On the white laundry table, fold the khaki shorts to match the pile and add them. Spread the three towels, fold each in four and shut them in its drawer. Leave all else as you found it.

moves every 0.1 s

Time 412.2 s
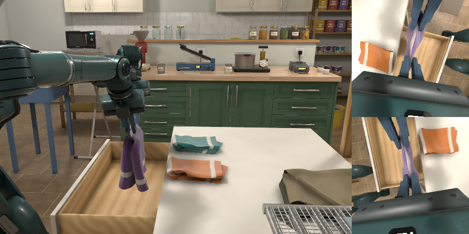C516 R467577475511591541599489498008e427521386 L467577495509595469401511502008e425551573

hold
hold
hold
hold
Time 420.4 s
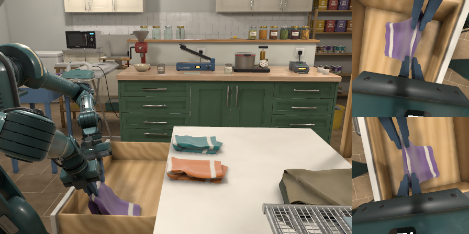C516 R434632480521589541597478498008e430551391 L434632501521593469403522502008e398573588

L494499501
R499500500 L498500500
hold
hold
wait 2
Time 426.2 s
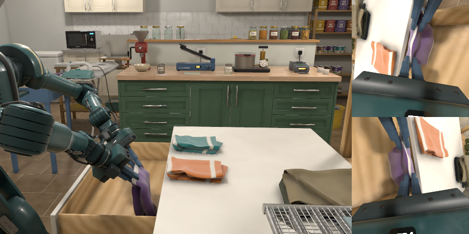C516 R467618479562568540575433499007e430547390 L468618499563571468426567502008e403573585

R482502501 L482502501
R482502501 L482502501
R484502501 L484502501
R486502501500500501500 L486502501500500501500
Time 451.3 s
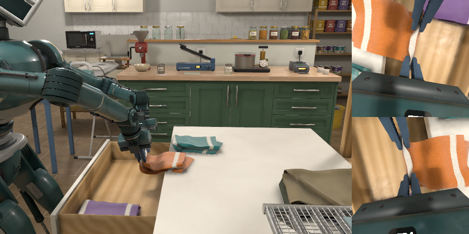C516 R469624528519590539598483491007e429539447 L470624548514594468402518508007e418574626

R498506499500499499500 L497506500500500499500
R495512498500498497500 L494512499500499498500
R493515498499498497500 L493515499500499497500
R493515498499499497500 L492515499500499497500
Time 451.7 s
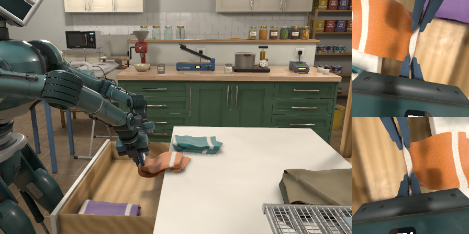C516 R467628527521589539598480493007e429541447 L468629547517593468402520507007e416576627

R493515499500499497500 L491514500500498497500e493504505
R492515499500499497500 L490515500499498497500e493504506
R490515499500499497500 L489515500499499497500
R489516499500499498500 L488516500
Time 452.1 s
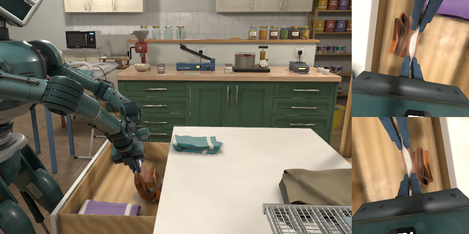C516 R464634527524588540597476495007e429545447 L465635547521592468403524505007e413579629

R489516499 L488516499500499499500
R487516499499499499500 L487516500500499498500
R486513499499499498500 L486513500
R486510500e497509496 L484510500500499499500
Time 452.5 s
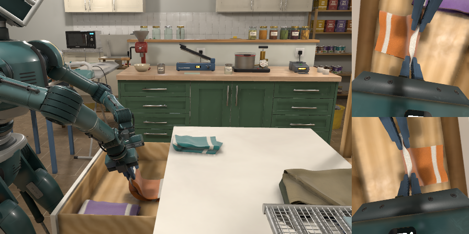C516 R458642527526588540596473496007e427551445 L458642547524592468404527504007e409582630

R483507500500500501500e498505497 L483506501500499501500
R481504500500499503500 L481504501500499503500
R480503500500499504500 L479503501501499504500
R479503500500499505500 L478502501501499505500
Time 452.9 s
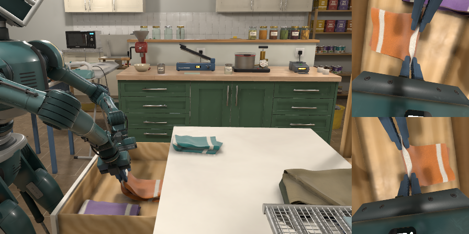C516 R450644527523589540597477497007e426553444 L450645547522592469403524502007e406584632

R479502501500499505500 L479502502500500505500
R480502501500499505500 L479502502500500505500
R480502500500500505500 L479502501500499506500
R480502500500500506500e500500501 L480502501500500506500
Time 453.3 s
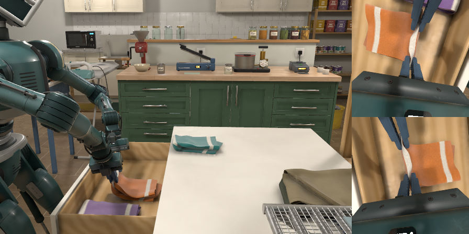C516 R440645527515590541599484498007e426554443 L441645548515594469401516502007e404584634

R481502501500500506500e501498502 L481502502501500506500
R482502501500500506500 L481503502501500507500
R481503500499500506500 L481502501500500507500
R483502500499500506500 L483501501500500506500
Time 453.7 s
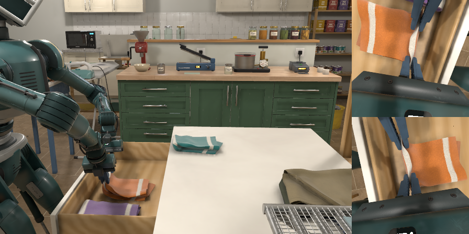C516 R433646528508591541600492498007e426554443 L433646548507595469400508502007e402584635

R490501500500500504500 L490501501
hold
R499501499
hold
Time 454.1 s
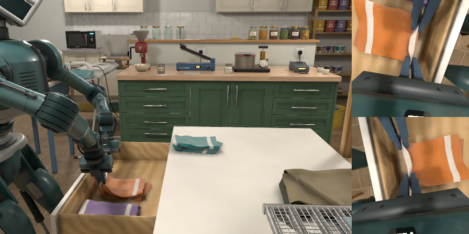C516 R429647528504591541600496498007e426555443 L430647548503595469400504502007e402584635

R500500500500500500505 L500500500500500500506
hold
R500500500500500500508 L500499500500500501504
hold
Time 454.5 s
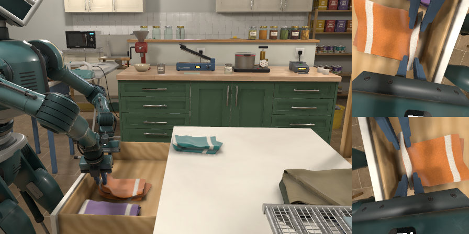C516 R429647528504591541600496498016e426555443 L430647548503595469400503502016e402584635

R500499500500500500508 L501500500500500500508
hold
L500499500
R500497500 L500497500
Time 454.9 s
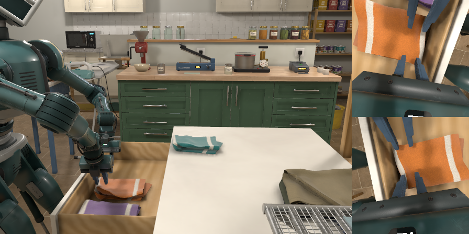C516 R429647528504591541600496498024e426555443 L430647548503595469400503502024e402584635

R500494500500500500505 L500494500500500500504
R501490500 L500490500
R502487500 L501486500
R502484500e502486498 L502484500500500499500
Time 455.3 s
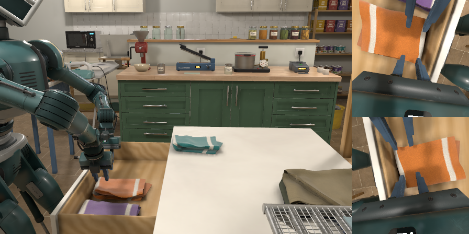C516 R430642528504591541600496498029e426552442 L430642548503595469400503502028e403583635

R502481500500500499503e502484499 L503482500500500499503
R504478500499500498500 L504478500500500499500
R506476500 L505476500500500498500
R506476500500500499500 L506476499
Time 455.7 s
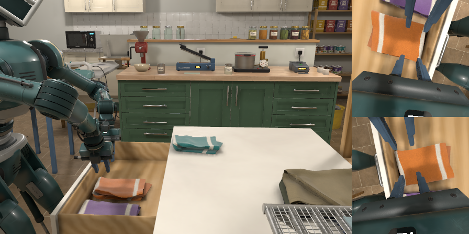C516 R431633528506591540600495498032e426544441 L432633548505595469400506502031e405580636

R507476500500500498504 L508476499500500499504
R509477499500500497500 L509476499500500497500
R511478499500500496503 L510478499500500496503
R513478498500500496500e498482497 L513479498500500496500
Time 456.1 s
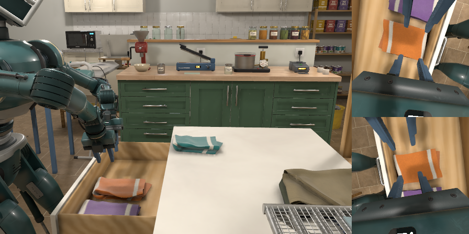C516 R435623527509591540600491498039e426538439 L435623548508595469400509502038e408576636

R515479497500500496500e498481498 L515479497500500496503
R517479497500500495500 L517479497500500495500
R519480497500500495505 L519480496500500495503
R521480497500500496500 L520480496500500495500
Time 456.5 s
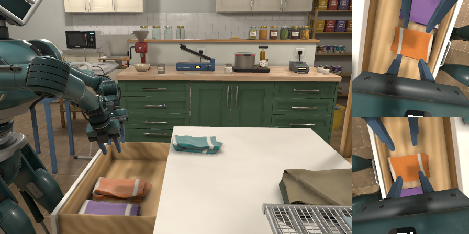C516 R441614526516590540599484498043e424530437 L442614547515594469401516502044e412573634

R520481496500500496500 L520481496500500496500
R512489497 L513489498
L504497499500500499500
hold
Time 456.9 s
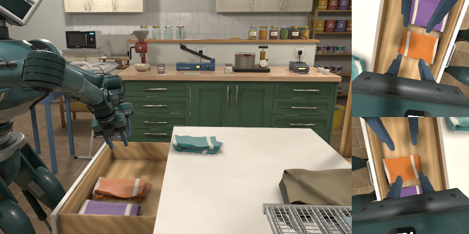C516 R448608525520589540598480498044e423527436 L448608545519593469402521502044e415571633

hold
hold
B500502500
B500507500
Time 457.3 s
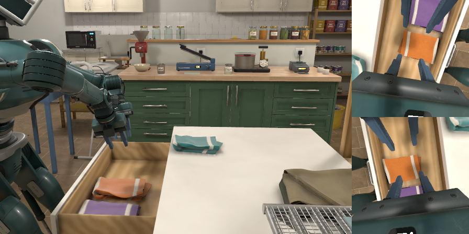C516 R448608525520589541598479498044e423527436 L448608546519593469402521502044e415571633

B500512500
B500517500
B500521500
B501525499
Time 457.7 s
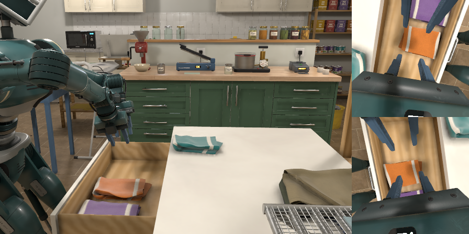C516 R448608533520589540598479498044e424527443 L449608554519593469402521502044e415571640

B501528499
B501531500
B500533500
B500535499
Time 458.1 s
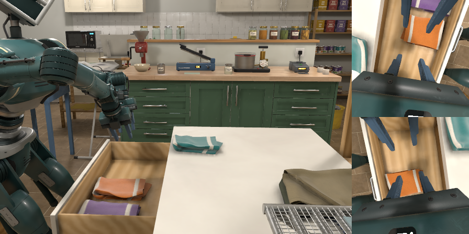C516 R449608547520589540598479498044e425527457 L450608568519593469402521502044e416571653

B500536499
B501536500
B501536500
B501535500
